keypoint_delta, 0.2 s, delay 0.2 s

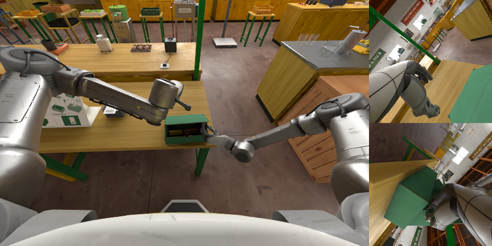R 122 559 417, -26 3 97, -97 0 -26, 0, tips 18 44 131, 26 57 136, 6 57 136, -12 59 131. L -44 407 466, -15 94 32, -31 26 -91, 69, tips 12 -8 134, 25 -94 136, 6 -93 135, -12 -94 131. Base. Head 0 52. Camera 1465, 0 79 62, 100 0 0

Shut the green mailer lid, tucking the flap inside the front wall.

R501500500503501501494501498t502520491i496487495m499493497r500498499 L538493500546503450505521471t500500500m500501500r500500500 B500500500 E500500
